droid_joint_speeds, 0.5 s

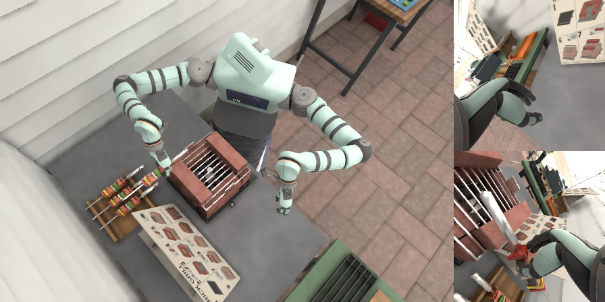R joints 91 77 -44 105 120 -93 16, 571 -221 253, 18 -22 -96, 54 84 -9, 24, tips 13 21 104, 20 57 105, 6 58 105. L joints 104 76 -65 115 111 -117 129, 560 235 219, -2 -6 -100, -88 -48 5, 24, tips 12 -21 105, 20 -57 105, 5 -58 105. Torso joints 131. Base. Camera 905 70 1295, -42 -7 -91, -28 96 6

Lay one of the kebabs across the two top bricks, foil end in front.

[0.32, 0.02, -0.11, 0.70, 0.05, -0.07, 0.85, 0.89, 0.000, 0.000, 0.000, 0.000, 0.000, 0.000, 0.000, 0.000, 0.000, 0.00, 0.00, 0.00, 0.00, 0.00, 0.00, 0.00, 0.70, 0.000, 0.000, 0.000, 0.000, 0.000, 0.000, 0.000, 0.000, 0.000, 0.000, 0.000, 0.000, 0.000]
